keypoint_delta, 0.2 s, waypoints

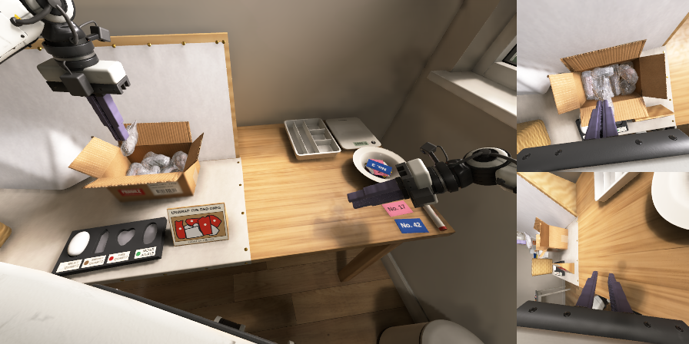R 268 447 297, -76 64 11, 64 77 -9, 25. L -348 296 395, -7 100 0, 100 7 4, 2. Base. Head 15 48. Camera 530, 0 74 67, 100 0 0

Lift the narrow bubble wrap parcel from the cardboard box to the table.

R500500500500500499501500499 L538488495506500497514502498 B500500500
